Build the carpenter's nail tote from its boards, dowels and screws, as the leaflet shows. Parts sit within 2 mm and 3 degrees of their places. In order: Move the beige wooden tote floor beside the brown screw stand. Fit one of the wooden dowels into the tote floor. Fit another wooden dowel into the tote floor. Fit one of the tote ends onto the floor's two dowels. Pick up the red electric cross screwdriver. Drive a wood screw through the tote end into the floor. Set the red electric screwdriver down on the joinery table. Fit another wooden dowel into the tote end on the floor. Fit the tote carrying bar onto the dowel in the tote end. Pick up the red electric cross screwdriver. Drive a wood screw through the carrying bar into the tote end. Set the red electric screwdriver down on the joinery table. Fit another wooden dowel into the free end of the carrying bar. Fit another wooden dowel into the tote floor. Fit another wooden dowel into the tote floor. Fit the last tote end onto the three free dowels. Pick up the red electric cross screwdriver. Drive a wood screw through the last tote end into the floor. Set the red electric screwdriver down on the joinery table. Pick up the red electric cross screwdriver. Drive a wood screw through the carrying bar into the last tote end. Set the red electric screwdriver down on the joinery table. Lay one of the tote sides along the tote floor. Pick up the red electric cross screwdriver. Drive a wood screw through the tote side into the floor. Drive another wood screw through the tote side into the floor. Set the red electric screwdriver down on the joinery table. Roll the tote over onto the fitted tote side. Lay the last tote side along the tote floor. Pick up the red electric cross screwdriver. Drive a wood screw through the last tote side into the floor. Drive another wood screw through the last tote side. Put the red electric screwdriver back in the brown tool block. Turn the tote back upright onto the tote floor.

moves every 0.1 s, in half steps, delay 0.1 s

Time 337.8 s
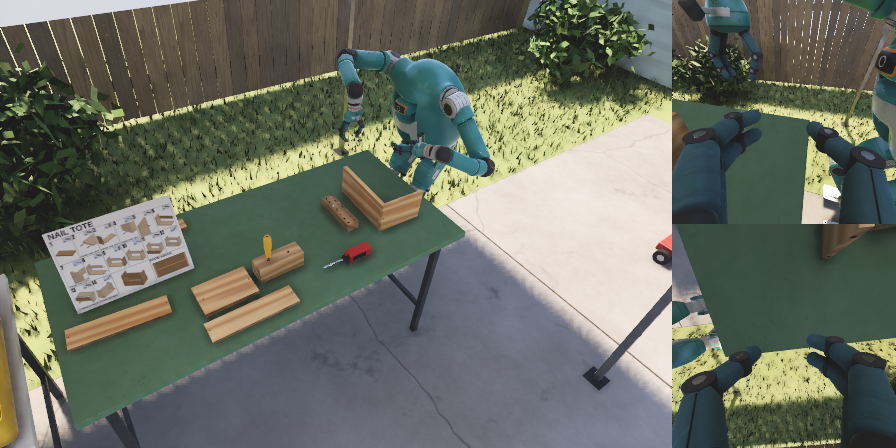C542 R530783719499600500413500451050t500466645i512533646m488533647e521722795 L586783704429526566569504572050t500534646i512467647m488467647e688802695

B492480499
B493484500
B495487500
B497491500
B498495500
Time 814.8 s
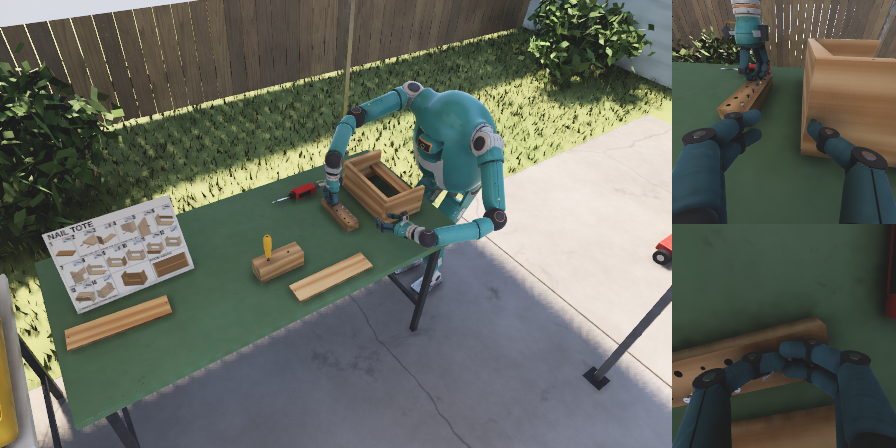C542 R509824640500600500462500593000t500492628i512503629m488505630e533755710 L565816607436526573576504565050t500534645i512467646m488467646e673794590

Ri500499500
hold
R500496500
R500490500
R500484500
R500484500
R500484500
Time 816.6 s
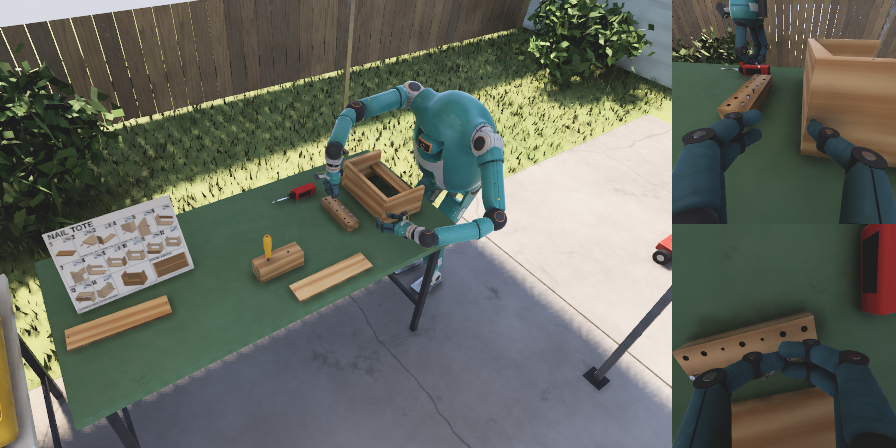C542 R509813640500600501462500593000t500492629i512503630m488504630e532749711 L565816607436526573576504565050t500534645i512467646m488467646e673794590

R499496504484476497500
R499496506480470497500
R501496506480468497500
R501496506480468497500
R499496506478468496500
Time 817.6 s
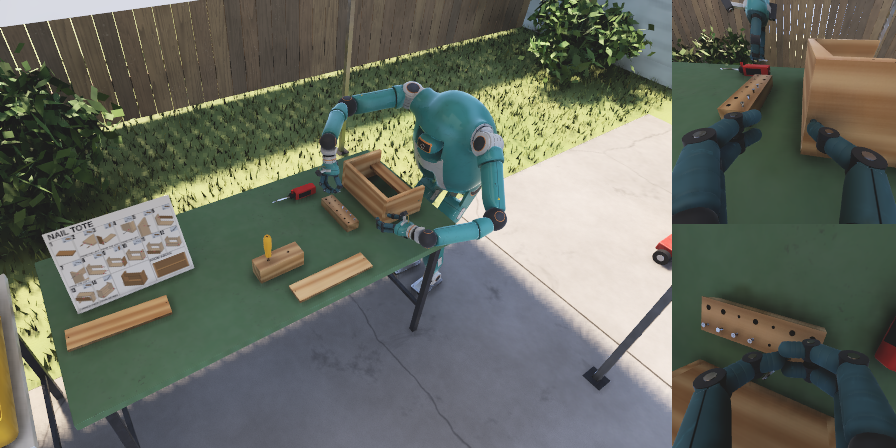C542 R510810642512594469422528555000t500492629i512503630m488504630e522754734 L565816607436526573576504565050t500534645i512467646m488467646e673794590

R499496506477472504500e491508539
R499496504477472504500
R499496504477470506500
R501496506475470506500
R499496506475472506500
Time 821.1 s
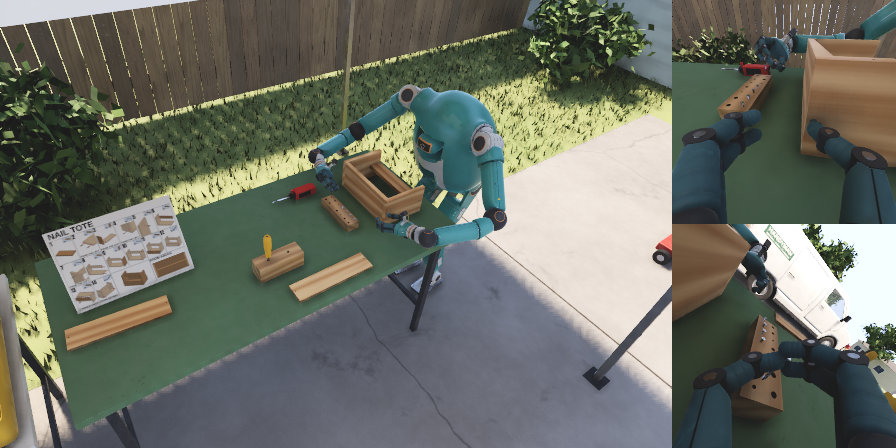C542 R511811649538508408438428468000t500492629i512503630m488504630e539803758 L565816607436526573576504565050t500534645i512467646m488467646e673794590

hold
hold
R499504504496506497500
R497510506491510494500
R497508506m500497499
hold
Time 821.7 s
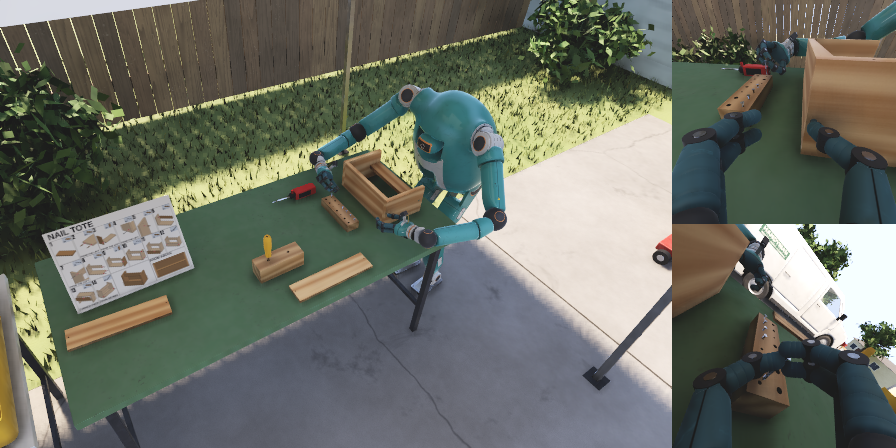C542 R510812649534504406435429474000t500492629i512503630m488504630e542806759 L565816607436526573576504565050t500534645i512467646m488467646e673794590

hold
hold
R500502498
R500504498
hold
R500504500
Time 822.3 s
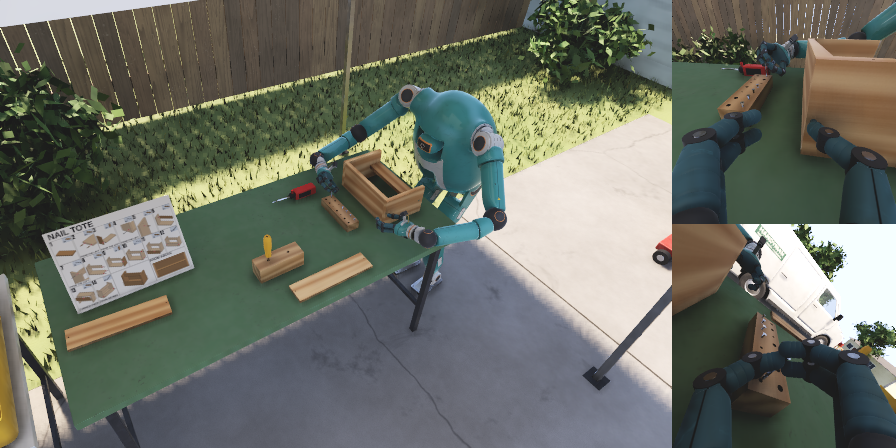C542 R510813649534503406435429474000t500492629i512503630m488504630e542806759 L565816607436526573576504565050t500534645i512467646m488467646e673794590

R500504500
R500506500
hold
R500504500
hold
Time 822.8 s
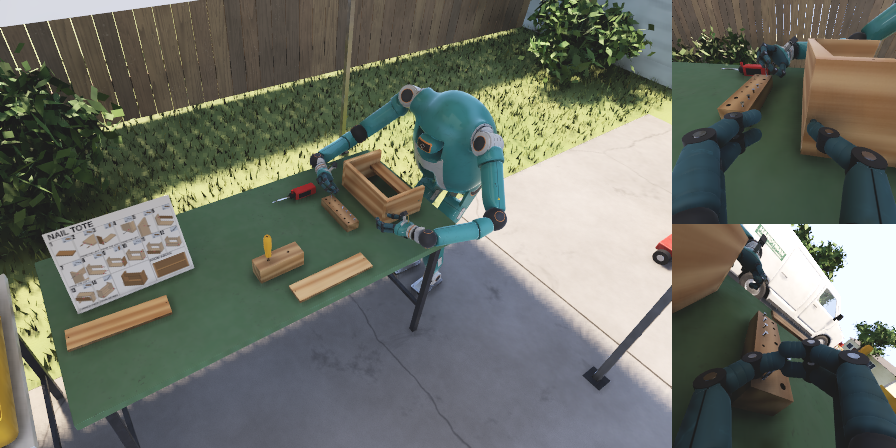C542 R510814649534503406435429474000t500492629i512503630m488504630e542806758 L565816607436526573576504565050t500534645i512467646m488467646e673794590

hold
hold
R500502500
R500504500
R500506500
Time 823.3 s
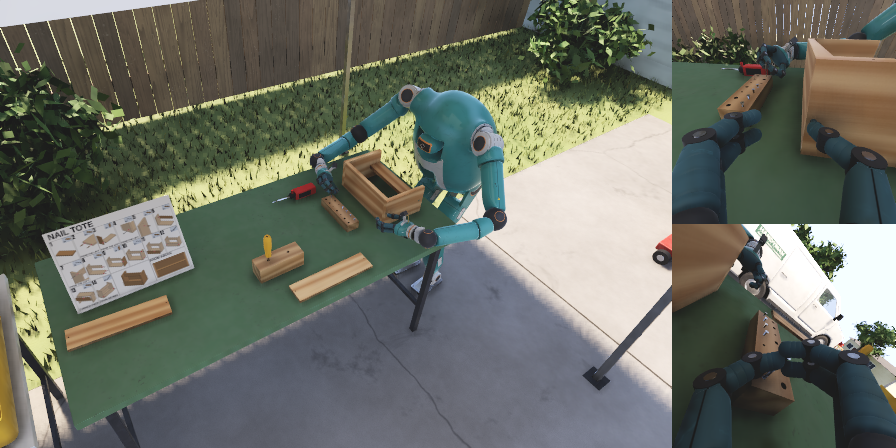C542 R510814649534503406435429474000t500492629i512503630m488504630e542806758 L565816607436526573576504565050t500534645i512467646m488467646e673794590

R500506500
R500506500
R500506500
hold
R500504500
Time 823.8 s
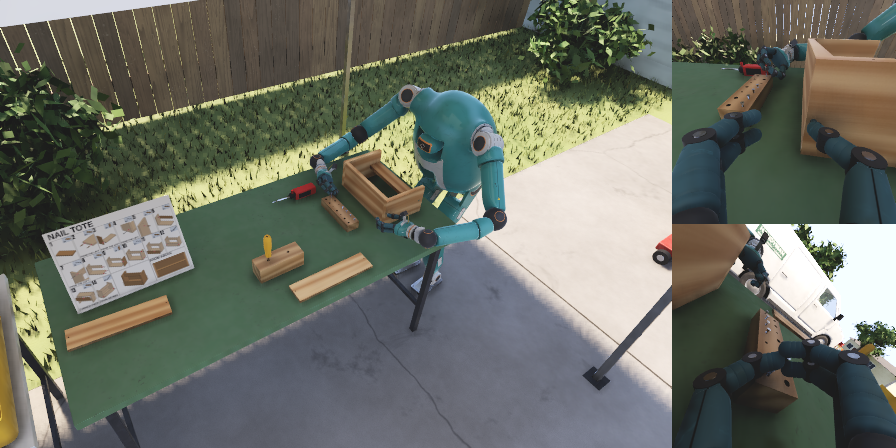C542 R510816649534503406435429474000t500492629i512503630m488504630e543807758 L565816607436526573576504565050t500534645i512467646m488467646e673794590

hold
hold
hold
hold
Rt500501500m500499499
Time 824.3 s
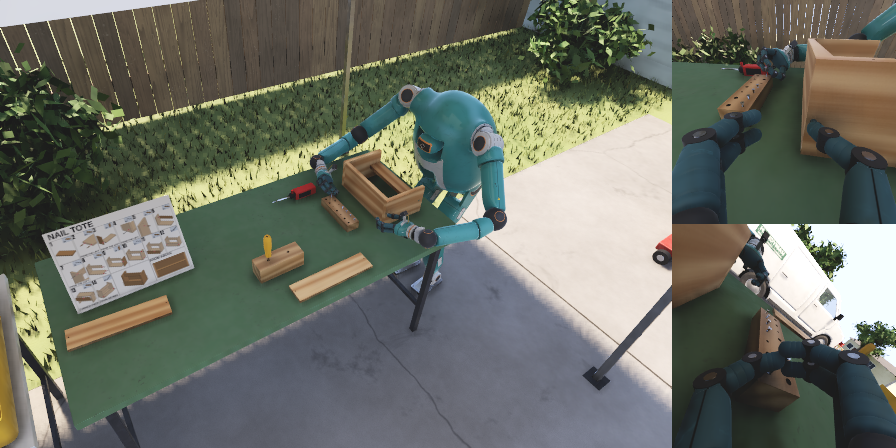C542 R510816649534503406435429474000t500492629i512503630m488504630e543807757 L565816607436526573576504565050t500534645i512467646m488467646e673794590

Rt500501500m500499500
Rt500498500i500502500m500502500
Rt500497500i500503500m500503500
Rt500495500i500505500m500505500
Rt500492500i500510500m500510500
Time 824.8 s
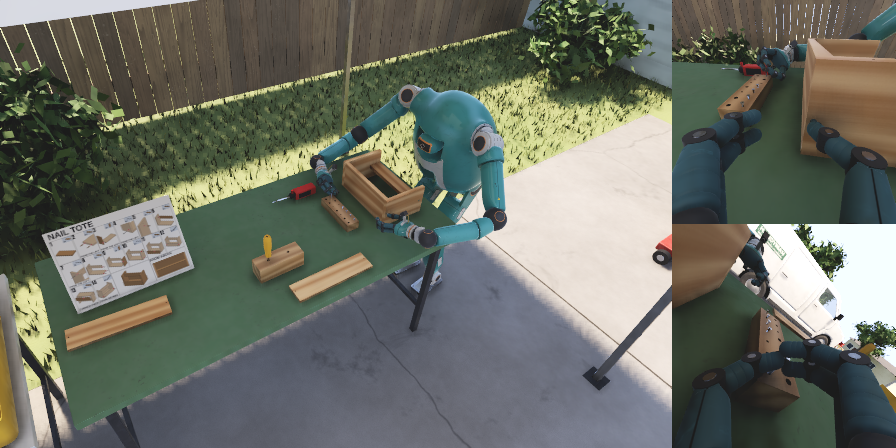C542 R510816649534503406435429474000t500490629i512505630m488506630e543807757 L565816607436526573576504565050t500534645i512467646m488467646e673794590

Rt500494500i500510501m500509500
Rm500507500
hold
hold
hold
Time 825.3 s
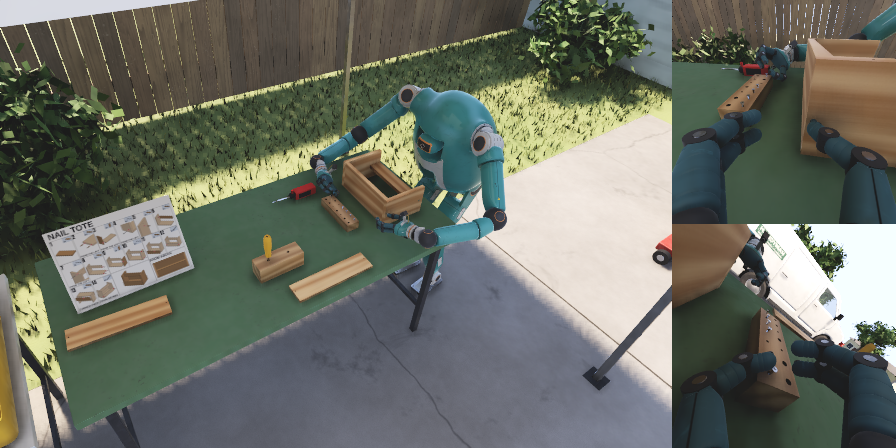C542 R510816649534503406435429474015t500483629i512515630m488516630e543807757 L565816607436526573576504565050t500534645i512467646m488467646e673794590

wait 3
R500490500
R500480500
R500474500e492492513
R500474502e491490515
R500474500e492492511
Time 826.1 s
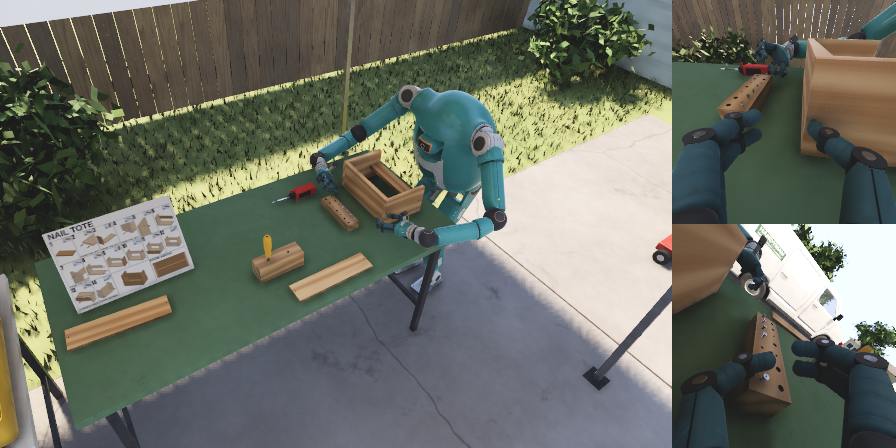C542 R510811649534503406435429474015t500483629i512515630m488516630e541805760 L565816607436526573576504565050t500534645i512467646m488467646e673794590

R500470500e494490509
R500456500e490486510
R500438500e485480514
R500426500e481474515
R498418498e477470514
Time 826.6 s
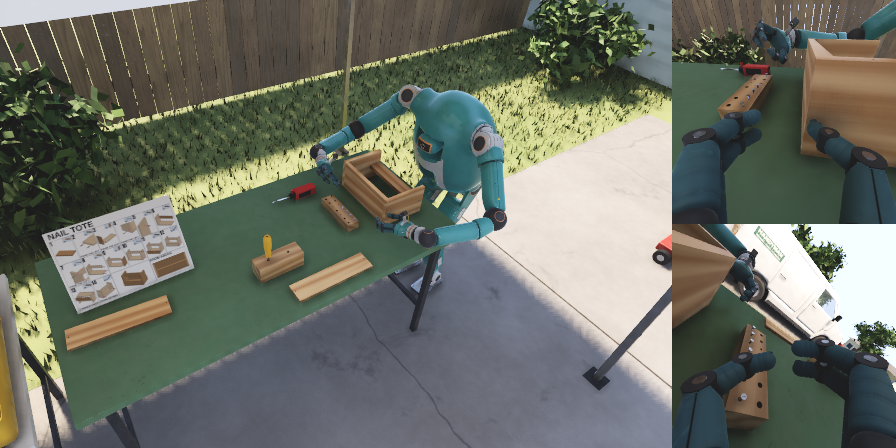C542 R510798649534504406435429474015t500483629i512515630m488516630e538801763 L565816607436526573576504565050t500534645i512467646m488467646e673794590

R498428498e480472511
R500452500e488482508
R500474500498500500500e495492503
hold
hold
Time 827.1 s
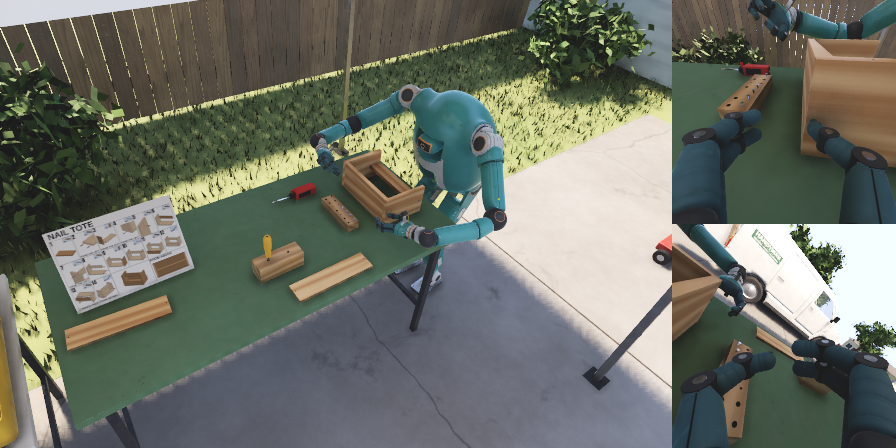C542 R510786649534503406434429474015t500483629i512515630m488516630e534796764 L565816607436526573576504565050t500534645i512467646m488467646e673794589

hold
Rt500497503i500503503m500502503
Rt500485512i500515511m500514511
Rt500467518i500536518m500535518
Rt500453514i500547514m500547514
Rt500460506i500542505m500543505
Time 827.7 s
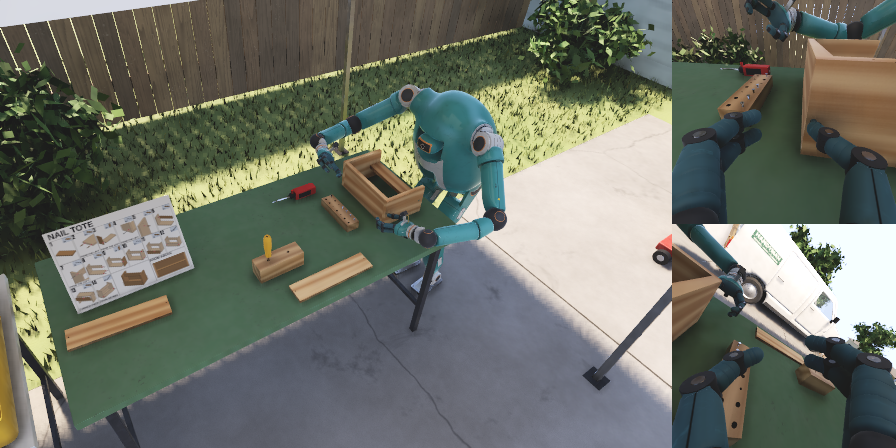C542 R510786649534503406435429474077t500453647i512547648m488547648e535796764 L565816607436526573576504565050t500534645i512467646m488467646e673794589

Rt500472498i500526498
Rm500512497
Ri500505499
hold
Ri500501500
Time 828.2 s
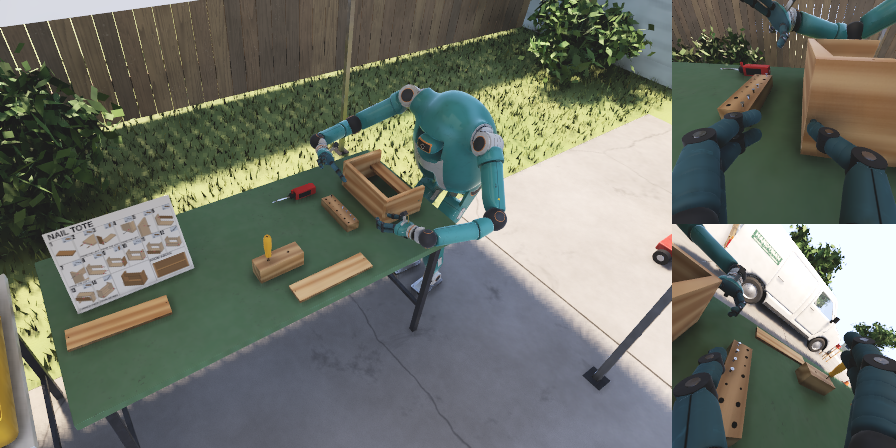C542 R510786649534503406435429474126t500425645i512574647m488573646e535796764 L565816607436526573576504565050t500534645i512467646m488467646e673794589

R494498501505498505500t500511500i500491500m500491500
R483492505512494514500t500513500i500488500m500487500
R476488508518490523500t500512500i500489500m500488500
R474488508520488526500t500508500i500490500m500489500
R473490505520486526500t500506500i500490500m500488500
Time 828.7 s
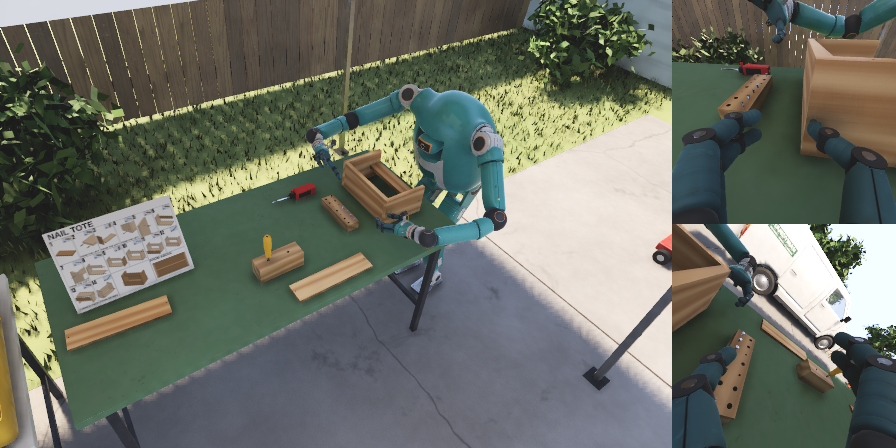C542 R506785651538519409447424462103t500439646i512561647m488559647e529787762 L565816607436526573576504565050t500534645i512467646m488467646e673794589

R472492507522486526500t500505500i500490500m500488500
R472492507522488528500t500505500i500490500m500488500
R474494508522488528500t500506500i500490500m500490500
R475496506520488526500t500508500i500490500m500495500
R475500506520488526500t500508500i500496500m500496500
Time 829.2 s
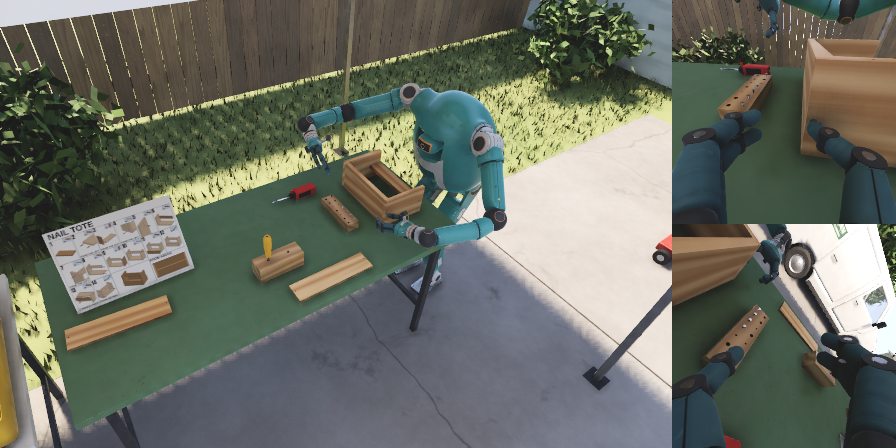C542 R499784653540545420473423443079t500448646i512545647m488543647e523773755 L565816607436526573576504565050t500534645i512467646m488467646e673794589

R474504508522488526500t500509500i500496500
R474504508522486526500t500501500i500497500m500496500
R477506506520486526500t500515498i500485498m500485498
R477508504520488528500t500502500i500499500m500499500
R477512504522488528500t500503500i500499500m500501500
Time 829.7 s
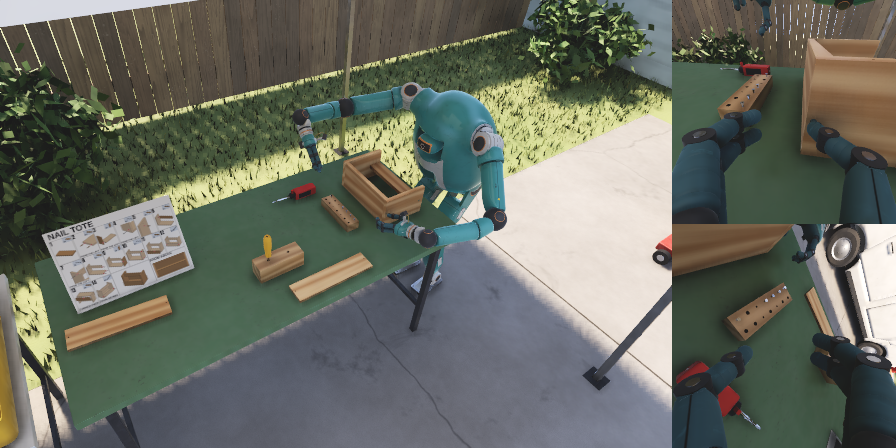C542 R492786655535568436499432427056t500461645i512535646m488533646e521763747 L565816607436526573576504565050t500534645i512467646m488467646e673794589

R475516506522488526500t500497500i500506500m500507501
R474520508522488526500
R477522506520488526500t500499500
R477522506520488526500e502474478
R477524506522488528500m500501500
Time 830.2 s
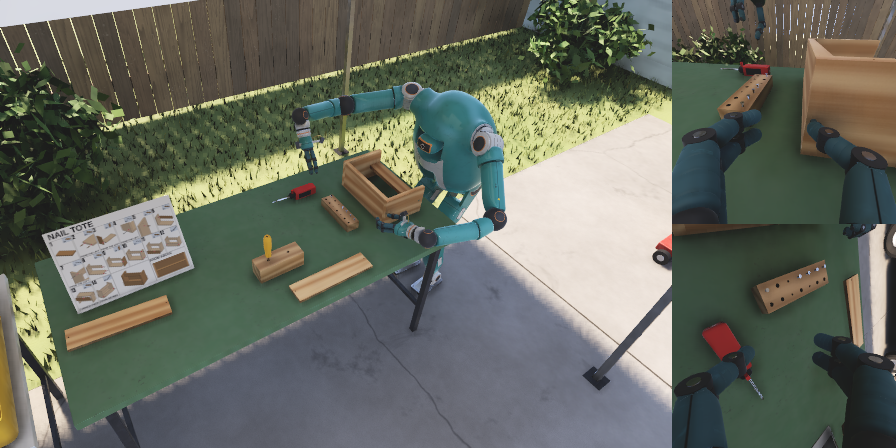C542 R485792657522586454523449417065t500458646i512541646m488540647e521755739 L565816607436526573576504565050t500534645i512467646m488467646e673794589

R477524506522488528500
R477530506520488526500
R477534506520486526500
R477538506520486526500
R477540506520488526500
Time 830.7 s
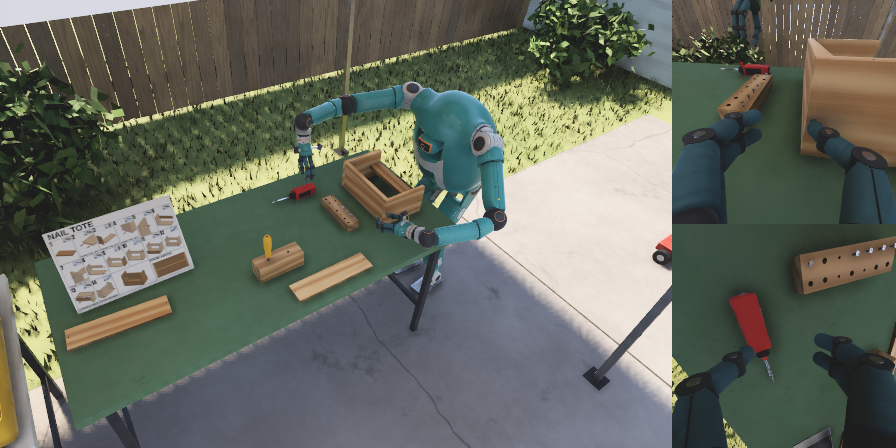C542 R478801659503596473543474414066t500458646i512541646m488541647e522753733 L565816607436526573576504565050t500534645i512467646m488467646e673794589

R477540506520488528500
R479538506520488526500
R481536505518490523500
R487526502513492516500
R494512501
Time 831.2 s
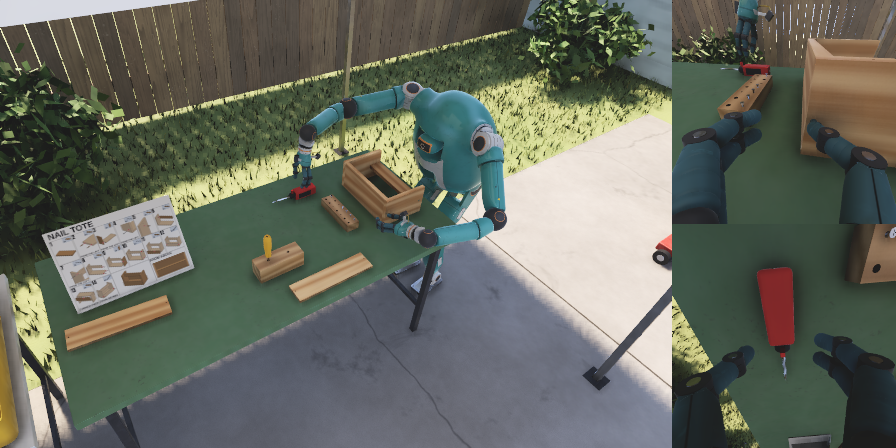C542 R472810660484598488555499416066t500458646i512541646m488541647e523755729 L565816607436526573576504565050t500534645i512467646m488467646e673794589

R498502502
hold
hold
R502516500
R502532500
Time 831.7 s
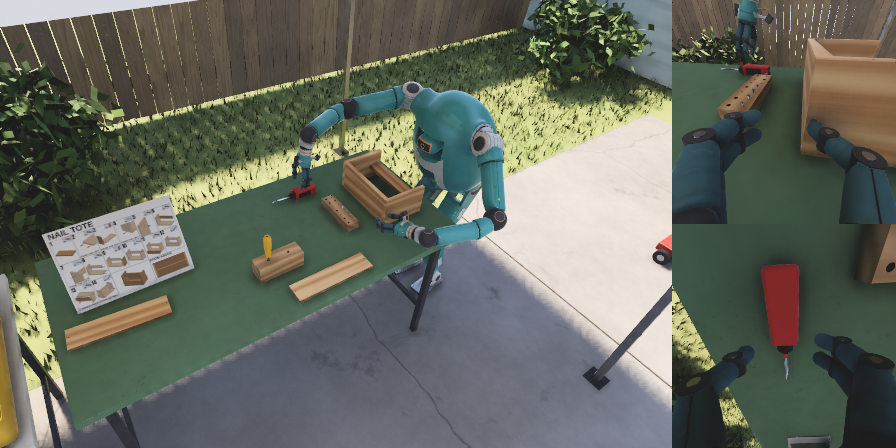C542 R472812661484598488555499417066t500458646i512541646m488541647e524756729 L565816607436526573576504565050t500534645i512467646m488467646e673794589

R502542500502500500500
R500544498
R500542498
R500540500
R500534500
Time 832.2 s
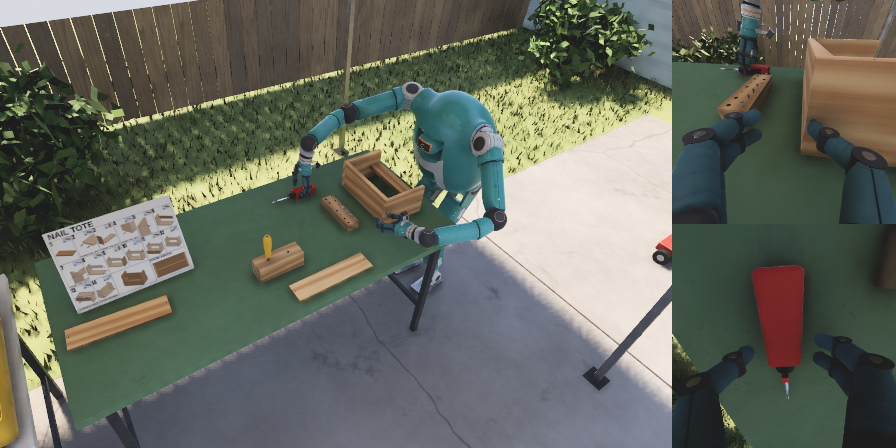C542 R472823660484598489555500416066t500458646i512541646m488541647e525762728 L565816607436526573576504565050t500534645i512467646m488467646e673794589

R500530500
R500518500
hold
hold
Rt500504500i500496500m500496500
Rt500512500i500488500m500488500
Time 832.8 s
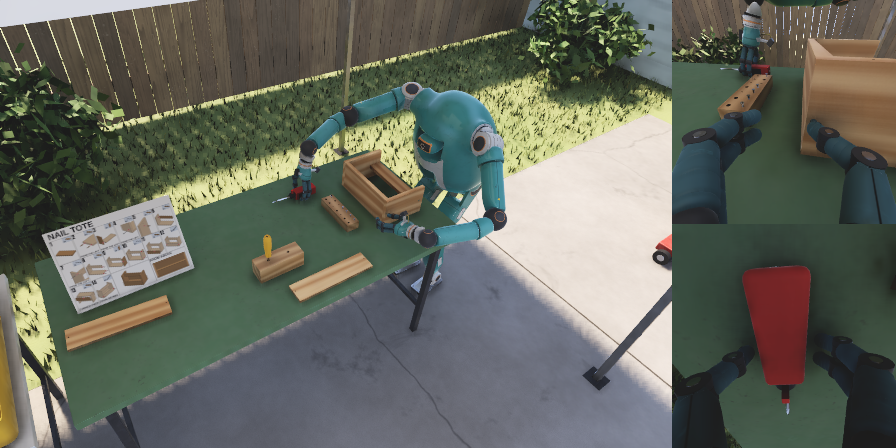C542 R472827660484598489555500417065t500459646i512540646m488540647e526764727 L565816607436526573576504565050t500534645i512467646m488467646e673794589

Rt500512500i500488500
Rt500512500i500488500m500488500
Rt500513500i500488500m500487500
Rt500508500i500492500m500492500
Rt500511496i500493498m500492497
